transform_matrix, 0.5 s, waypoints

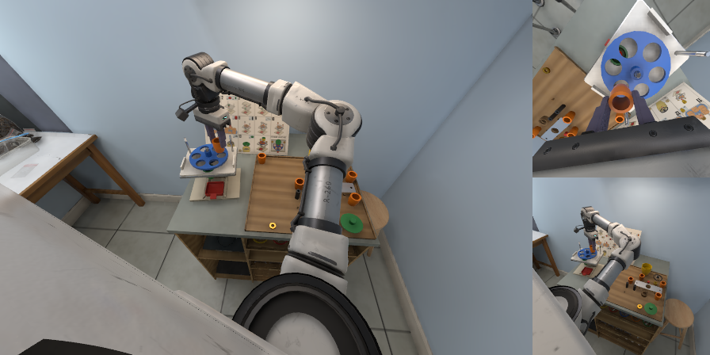R 634 395 1026, 0 0 -100, 16 99 0, 37. Base. Camera 242 33 1400, 61 28 -74, 41 -91 0
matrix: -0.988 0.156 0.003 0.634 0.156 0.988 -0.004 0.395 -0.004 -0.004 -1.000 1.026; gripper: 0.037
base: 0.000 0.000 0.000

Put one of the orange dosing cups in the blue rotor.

matrix: -0.988 0.157 0.003 0.635 0.157 0.988 -0.003 0.395 -0.003 -0.002 -1.000 1.015; gripper: 0.027
